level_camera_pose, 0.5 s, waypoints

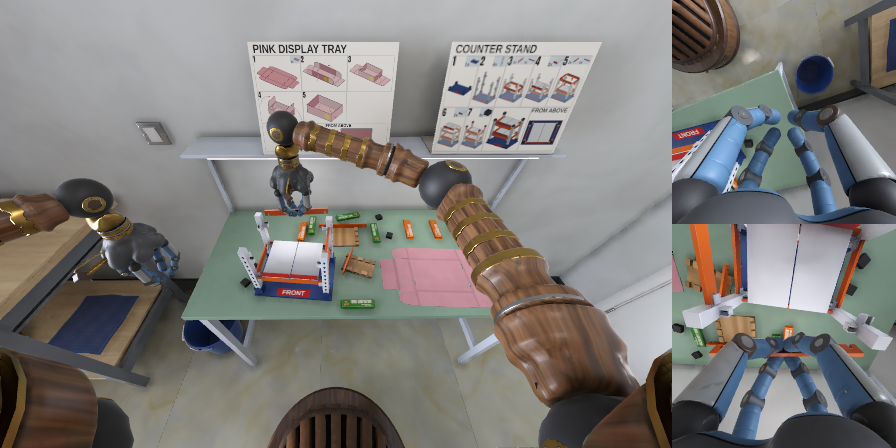R -133 524 571, 0 100 0, -75 0 66, 7, tips 0 -14 178, 13 -1 177, -1 13 178, -13 1 177. L -516 579 357, 0 100 0, -91 -1 -42, 22, tips 0 21 179, 21 0 178, 0 -20 179, -21 0 179. Base. Head 0 46. Camera 766, 0 72 69, 100 0 0
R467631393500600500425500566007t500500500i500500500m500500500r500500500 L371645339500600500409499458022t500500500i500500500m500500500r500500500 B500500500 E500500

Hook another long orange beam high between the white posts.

R467631389501600500425501566000t499511494i488510493m505484490r515491491 Lt500500499i501500500m500499500
